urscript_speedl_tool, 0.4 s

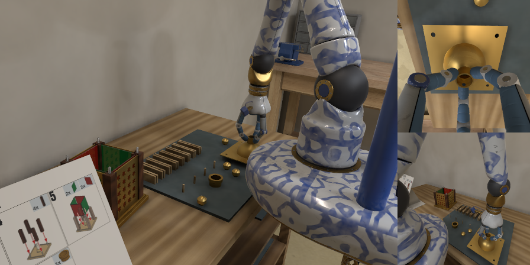R 205 455 1065, 1 100 0, -47 1 88, 22, tips 0 -18 146, 18 10 146, -16 9 146. Base. Camera 542, 2 39 92, 100 -6 0

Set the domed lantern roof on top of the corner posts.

speedl(in_tool([0.104, -0.025, -0.188, 0.00, 0.00, -0.02]), a=5)
rq_move(244)
set_thumb([0.000, 0.018, -0.011])
set_index([-0.023, -0.009, -0.022])
set_middle([0.020, -0.011, -0.024])
set_base([0.000, 0.000, 0.000])
